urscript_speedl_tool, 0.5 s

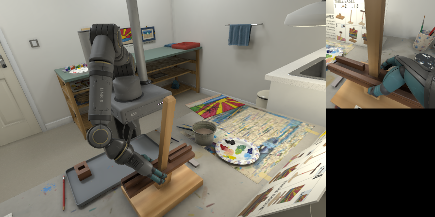R -61 440 443, 41 74 53, 57 25 -78, 55, tips 12 5 104, 17 73 105, 4 73 105. Base. Camera 551, -4 45 89, 100 10 0

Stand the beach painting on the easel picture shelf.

speedl(in_tool([0.000, 0.000, -0.002, 0.00, 0.00, 0.00]), a=5)
rq_move(37)
set_thumb([0.000, -0.013, 0.000])
set_index([0.000, 0.013, 0.000])
set_middle([0.000, 0.012, 0.000])
set_base([0.000, 0.000, 0.000])
